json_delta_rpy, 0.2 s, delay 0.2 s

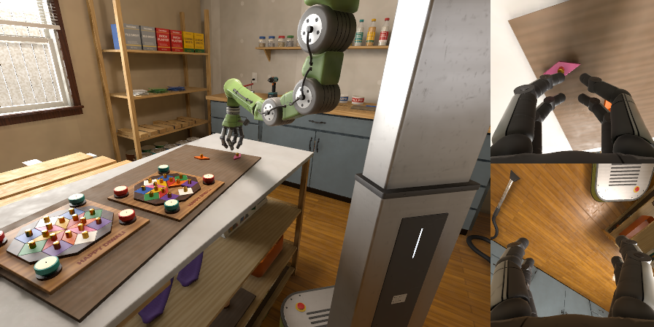R 315 -425 147, 0 0 -100, 0 100 0, 126, tips 18 -74 147, 18 74 147, -18 74 147, -18 -74 147. L 513 381 70, -2 4 -100, -62 78 4, 21, tips 18 18 147, 18 -19 147, -18 -18 147, -18 18 146. Base. Camera -613 558 442, 91 -19 -37, -20 -98 2

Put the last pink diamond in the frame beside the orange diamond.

{"left": {"position": {"x": 0.7, "y": -0.7, "z": -1.4}}}
